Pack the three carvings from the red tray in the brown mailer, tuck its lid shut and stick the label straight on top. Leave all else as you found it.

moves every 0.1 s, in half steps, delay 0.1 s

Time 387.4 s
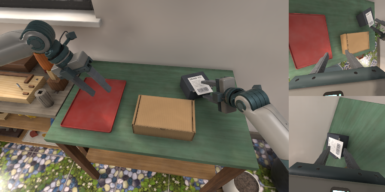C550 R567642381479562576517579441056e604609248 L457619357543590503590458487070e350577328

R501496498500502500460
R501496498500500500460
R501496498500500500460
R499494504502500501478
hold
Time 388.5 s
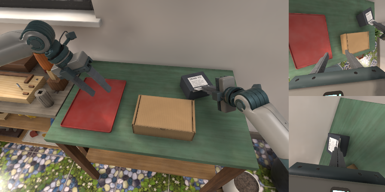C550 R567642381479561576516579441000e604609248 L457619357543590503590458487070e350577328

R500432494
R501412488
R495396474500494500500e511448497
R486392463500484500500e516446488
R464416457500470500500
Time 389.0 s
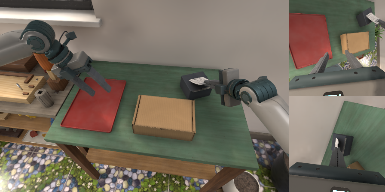C550 R567630380479562576516579441000e605603248 L457619357543590503590458487070e350577328

R444448455500460500500
R431478458500452500500
R425490458500448500500
R423496457500446500500
R423496455502446501500
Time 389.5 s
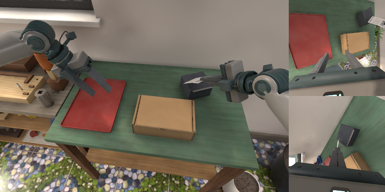C550 R555620371458562566533578448000e606600247 L457619357543590503590458487070e350577328

R423498455501446502500
R424498453499448502500
R424498453500448500500
R426498452500448500500
R426498452500446500500
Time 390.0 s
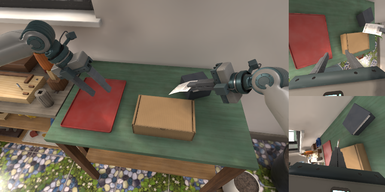C550 R542620364439562550548579461000e603602251 L457619357543590503590458487070e350577328

R428498453500446500500e465502542
R428498453500446500500
R432498454500448500500
R439496458500454500500
R450496463500462500500
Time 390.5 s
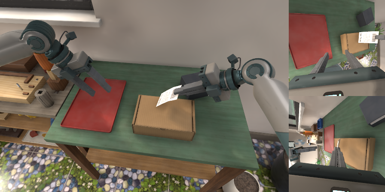C550 R527620355426562525559579481000e597603259 L457619357543590503590458487070e350577328

R470498475
R485498485500488500500
hold
hold
hold
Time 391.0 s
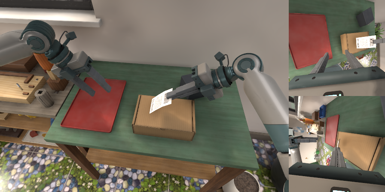C550 R521619350422562512561579491000e593603263 L457619357543590503590458487070e350577328

R499518498 L501498498
R499538496500498500500
R505550495
R514548494
R523542494
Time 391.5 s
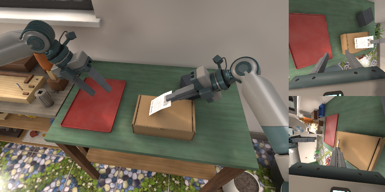C550 R521624350422562512561579491000e592606263 L457619357543590503590457487070e350577328

R525538493
R525538493
R523542494
R520542495e502516492
R516542496
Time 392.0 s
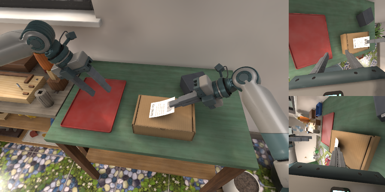C550 R525632350422562511561579491000e593611260 L457619357543590503590458487070e350577328

R512540495
R507534496500500500515
R505520495
R503510497
hold
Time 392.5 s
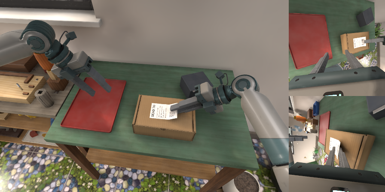C550 R527640349422562511561579491015e594614259 L457619357543590503590458487070e350577328

hold
hold
R518494495
R533486493499500498500
R538470492499500489500
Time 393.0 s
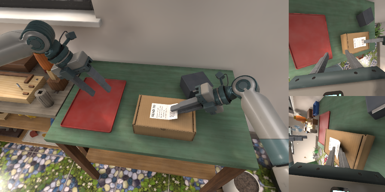C550 R528640349422562511561579491015e594614259 L457619357543590503590457487070e350577328

R524454494497500480495
R490458499496500470500
R455474504494502461494
R427494508494502457500
R414504511494502455495e447438564
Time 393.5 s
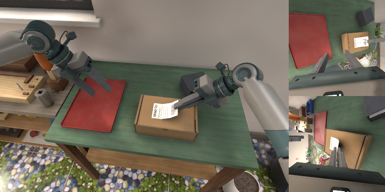C550 R529634349433574510573567489005e594605261 L457619357543590503590458487070e350577328

R407512511494500455500e435436569
R406518511494500457500
R418528510497500468500
R436536507497500480500
R462542504
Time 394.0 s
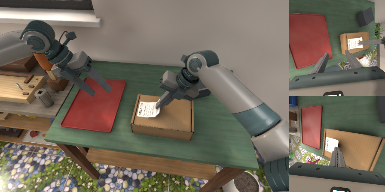C550 R510639352458590506589543486000e581594275 L457619357543590503590457487070e350577328

R481538501
R492532498
R495530496
R497518497
R503508497
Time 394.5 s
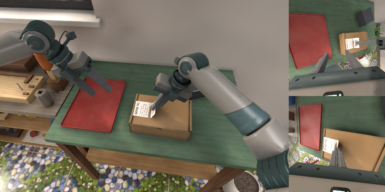C550 R508641352458590507589543487000e579595276 L458619357543590503590458486070e350577328

R534504491
R564504487
R568512486
R549522489
R523524492
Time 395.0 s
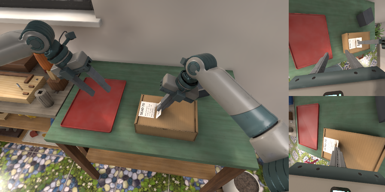C550 R515641351458590507589543487000e582596273 L457619357543590503590457487070e350577328

hold
R512512495
R518502495
R548498491
R575500486e527492479
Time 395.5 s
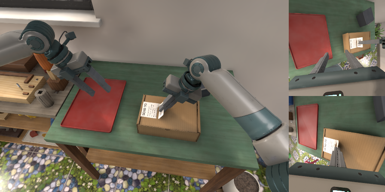C550 R516641351457590507589543487000e584597272 L457619357543590503590457487070e350577328

R568510486e527498477
R545520488
R521522493
R512520495
R509510496
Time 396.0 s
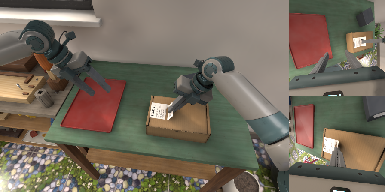C550 R525641350457590507589544487000e588596268 L457618357543590503589457487070e350576328

R509500496
R509498496
hold
hold
hold
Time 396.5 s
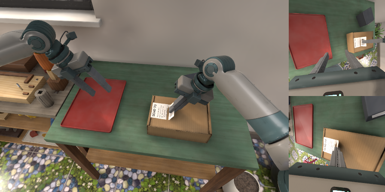C550 R526642350458590506589543486000e588596268 L458619357543590503590458487070e350577328

hold
hold
hold
hold
R503496497
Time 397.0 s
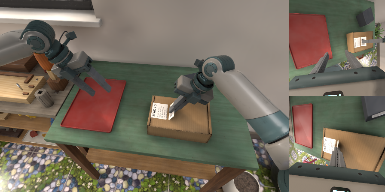C550 R526642349458591506590542486000e588595268 L457619357543590503590457487070e350577328

R504496495
hold
hold
hold
hold
R503476497
